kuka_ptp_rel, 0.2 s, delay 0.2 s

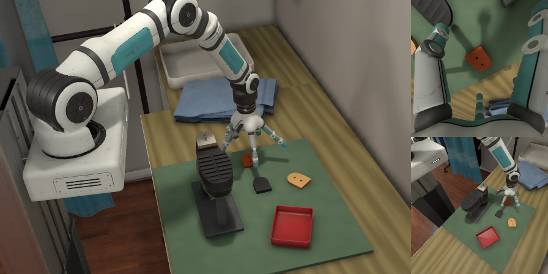R joints -44 73 74 0 32 -53, 492 420 873, 0 0 -100, -12 99 0, 158, tips 0 -89 147, 109 -35 133, 52 72 147, -52 73 147, -111 -36 131. Torso joints 913. Base. Camera 346 -1036 1988, 1 81 -59, 99 -8 -9

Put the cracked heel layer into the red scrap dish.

PTP_REL {A1 -0.06, A2 -0.74, A3 0.58, A4 0.00, A5 0.15, A6 0.06}
GRIP(153.2)
SET_thumb({thumb_x 0.0, thumb_y 9.3, thumb_z 0.1})
SET_middle({middle_x -3.3, middle_y -4.8, middle_z 0.2})
SET_ring({ring_x 3.0, ring_y -4.8, ring_z -0.7})
